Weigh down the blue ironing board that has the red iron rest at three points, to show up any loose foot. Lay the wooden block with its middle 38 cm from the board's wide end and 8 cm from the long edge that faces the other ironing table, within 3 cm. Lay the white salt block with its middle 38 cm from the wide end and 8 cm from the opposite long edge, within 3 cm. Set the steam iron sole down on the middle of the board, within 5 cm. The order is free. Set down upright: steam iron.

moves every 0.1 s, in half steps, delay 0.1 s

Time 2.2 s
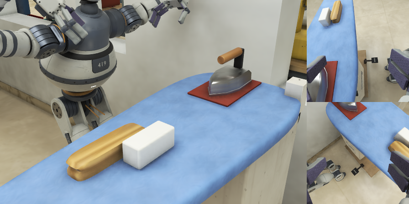C526 R448567497561578514515506401120e367572487 L510578565462566435425519563120e531565665

hold
R502510498 L502510498
R505528495502500502500e502518498 L503530495502500502500e492498503
R505548495503500504500e505538493 L505548495503500504500e489508506
R502556498e509554491 L502554500e500540502
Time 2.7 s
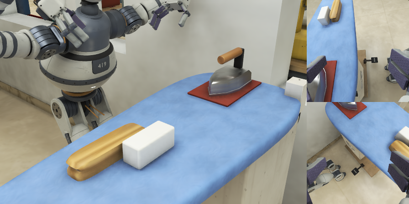C526 R449571496560579515515507401120e367573487 L510583564462566436425518563120e531565666

R498542502e503552494 L498542502e512560498
R495532505498500498500e503546495 L497534505498500498500e516564496
R495516505497500496500e506534497 L497516505497500496500e510546497
R497504505 L496502503e504522499
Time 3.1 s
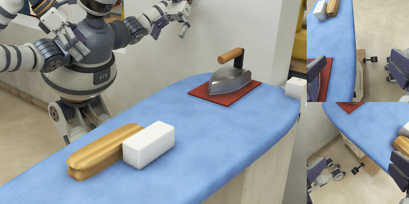C526 R448580496560579514515506401120e368583486 L510591565462566435424518563120e532575666

R498496502 L496494501e502502498
hold
hold
R500502500
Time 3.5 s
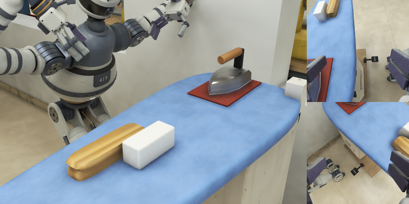C526 R448579496561578514515506401120e368585486 L509591565463566435425519563120e533577665

R500502500
R505506489500498500500
R508510473500496498500e505514493
R515520449501496496500e507526489
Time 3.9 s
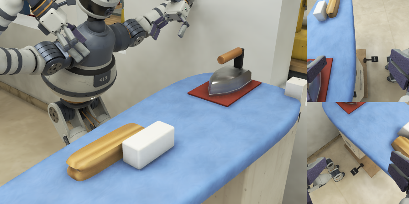C526 R448580495561578514516505401120e368585486 L509591565462566435425519563120e533577665

R521528431501494492500e508532487
R526536414499492492500e509526489
R529540403499492490500e509520491
R530540399499492490500
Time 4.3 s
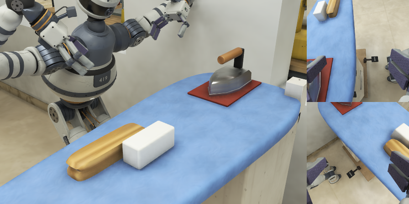C526 R452586481563575518522505403120e370590483 L509591565462566435425519563120e533577665

R530540399499492490500
R531540401499492490500
R532542399499494490500
R532540399499494490500
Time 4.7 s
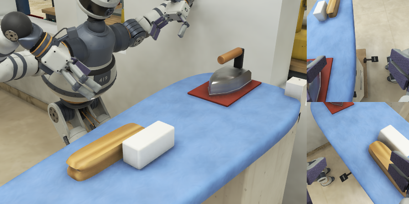C526 R458594461567571523529504404120e375592481 L509591565462566435425519563120e533578665

R532540399499494490500
R529538405497494490500
R528536411497496490500
R523526432497498492500
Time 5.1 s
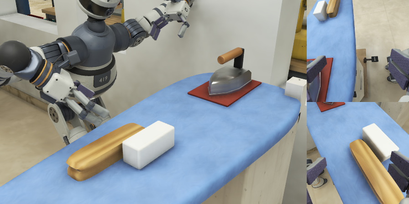C526 R463601443569567527534503406120e387591477 L509591565463566435425519563120e533578665

R516518455497498496500
R509508475
hold
hold
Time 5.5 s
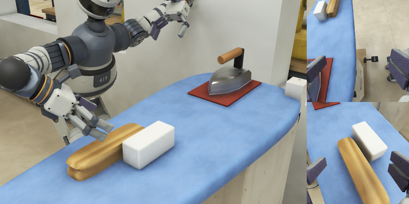C526 R467605433571564529537501407120e400590476 L509591565462566435425519563120e533578665

hold
R508512503
R519530505
R529554508
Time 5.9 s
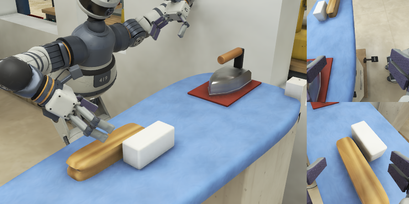C526 R468606433571565528536500407120e400590475 L509591565462566435425519563120e533578665

R533570508500500498500
R525572507
R511562507500502498494
R494542515
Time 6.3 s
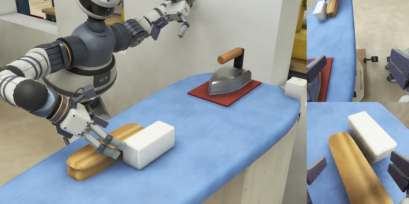C526 R473619435571564528536500407120e398596475 L509591565462566435425519563120e533578665

R481526527500500500486
R471510540
R466504547500500500480
R468502545
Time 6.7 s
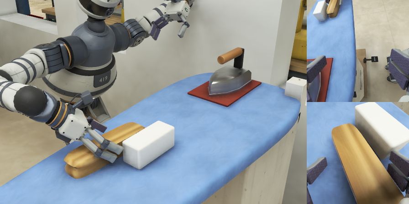C526 R470624440572565527536499407113e388600476 L510591565462566435425519563120e533578665

R473502538
R485500522
hold
hold
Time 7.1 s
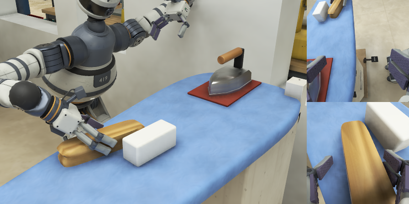C526 R465624447572564526535499406100e378601478 L509591565462566435425519563120e533578665

R500500500502498500460
R500500500500500500460
R500500500500500500460
hold
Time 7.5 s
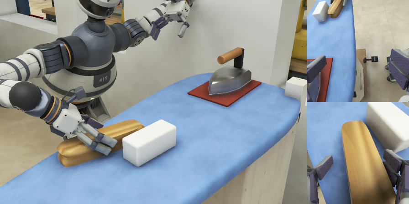C526 R465624447571564527536499407100e378601478 L509591565462566435425519563120e533578665

hold
R500502502500500500460
R500502500500502500460
R500504498502502500490
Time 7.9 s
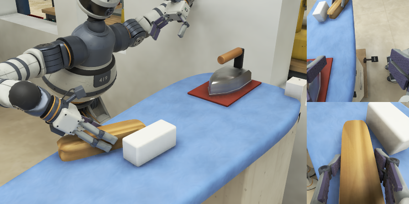C526 R465624447572564528537499407066e378601478 L509591565462566435425519563120e533578665

R500504498502502502490
R500504500500502502490
hold
hold
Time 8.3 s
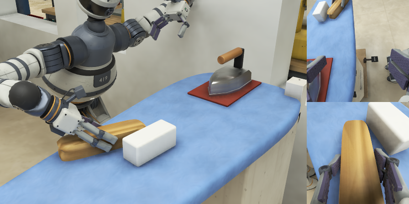C526 R465624447572564527537499407066e378601478 L509591565462566435425519563120e533578665

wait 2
R500502498
R500490498
R500474498
R500450498 L500500500
R500426500
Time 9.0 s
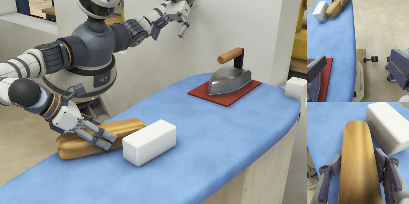C526 R465621447571565527536500407065e378600478 L509591565462566435425519563120e533578665

R500414502
R500416502
R502434502
R502454500
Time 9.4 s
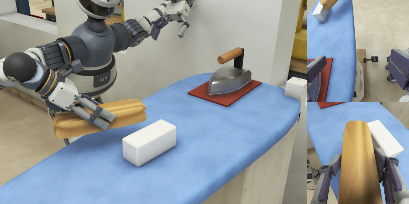C526 R465605447571565527536500407064e382595478 L509591565462566435425519563120e533578665

R502476500
R500490500
hold
hold
hold
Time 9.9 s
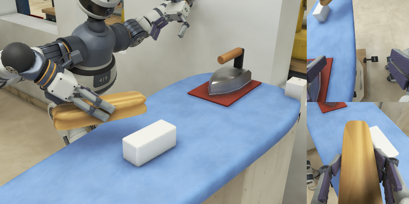C526 R465601447571565527536499407064e384593477 L509591565462566435425519563120e533578665

R515498504500502500500
R533498508500506500500
R563498516500512500500
R584498521500518498500
R602498524500520498500
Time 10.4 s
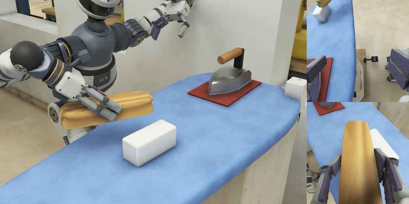C526 R472601448572565524532500405064e386592477 L509591565462566435425519563120e533578665

R610498525500522498500
R615498527500522500500
R615496527500522498500
R615496527500522498500
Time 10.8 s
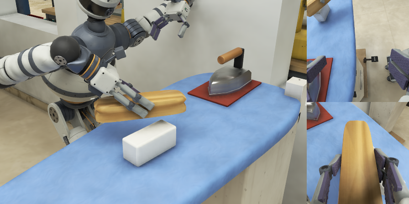C526 R494602453575565513518500402064e396590476 L509591565462566435425519563120e533578665

R615498527500524498500
R615498527500524498500
R612496525500522498500
R612496525500522498500
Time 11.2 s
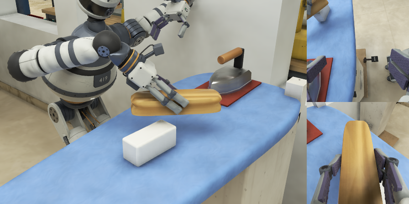C526 R517602458576565502502500400064e412585477 L510591565462566435425519563120e533578665

R612496525498524498500
R613496527498524498500
R613496527498522498500
R612508525500522498500
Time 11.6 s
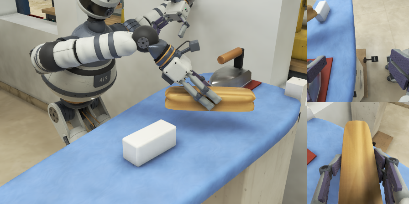C526 R537602463576565492489500401064e432581485 L510591565463566435425519563120e533578665

R604524520497522496500
R576556512497516496500
R545582502498510498500
R518584496
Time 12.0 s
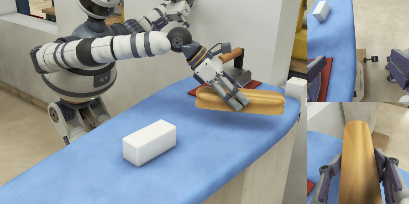C526 R558605467574565481475500403064e454584499 L510591565463566435425519563120e533577665

R507570495
R500548498
R498536498500500500530
R498518498
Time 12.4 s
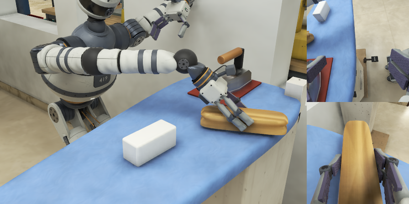C526 R563622467574564479473500404064e455591498 L510591565462566435425519563120e533578665

hold
hold
hold
hold
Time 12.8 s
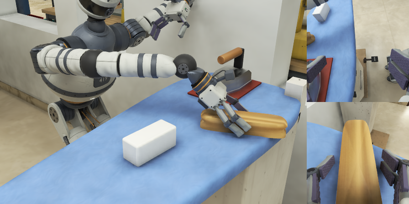C526 R562624467574564479473500404094e455592497 L510591565462566435425519563120e533578665

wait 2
R498486502
R492466501
R478440499498498500500
R461426493498494502505
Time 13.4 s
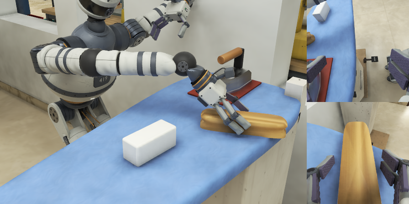C526 R562623467574564479473500404095e454590497 L510591565462566435425519563120e533578665

R434434479501486504500
R412452466501480506509
R395472456501476506500
R391484455501474506512
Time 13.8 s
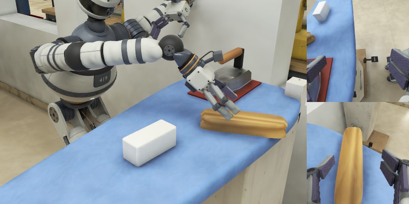C526 R552610465574565483478499402095e443584490 L510591565462566435425519563120e533578665

R390490453501472508500
R393490454501472508504
R393490454501472508500
R391490455501474508504
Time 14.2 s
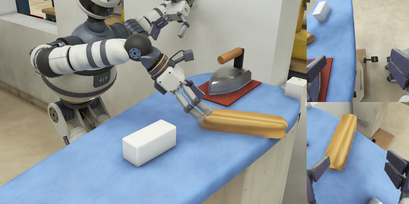C526 R529606455573568497498498400111e426585481 L510591565462566435425519563120e533578665

R390492453501474508500
R391492455501474510503
R395492456501474508500
R406492461501476508500
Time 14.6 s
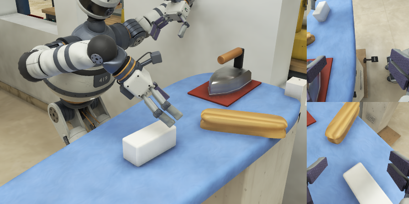C526 R510604447570571508513498401117e416586477 L509591565462566435425519563120e533578665

R429494469501482506500
R451496481501488506500
R477500491501494504500
R492500497
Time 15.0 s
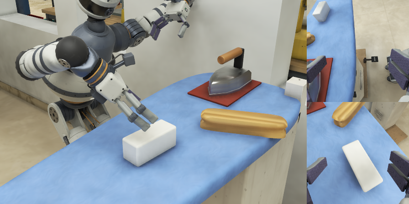C526 R492602439565574518528499404118e415585478 L509591565462566435425519563120e533578665

hold
hold
hold
R508510499502498498500
